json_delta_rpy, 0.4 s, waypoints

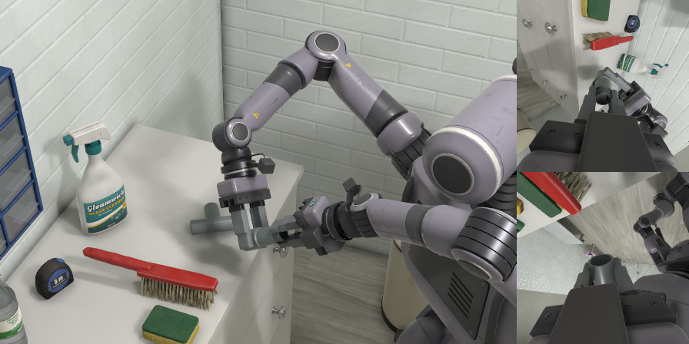R 406 -250 145, 8 71 -70, -86 -30 -41, 39. L 369 -205 191, 49 -64 -59, 36 -47 81, 26. Camera 869 820 1325, -31 -69 -65, -92 40 0

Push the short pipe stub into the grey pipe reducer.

{"right": {"position": {"x": 1.8, "y": -2.3, "z": -1.7}, "rotation": {"roll": 0.4, "pitch": 0.2, "yaw": 0.1}, "grip": 0.31}, "left": {"position": {"x": -1.0, "y": 1.4, "z": 1.2}, "rotation": {"roll": -0.1, "pitch": 0.1, "yaw": -0.1}, "grip": 0.01}}
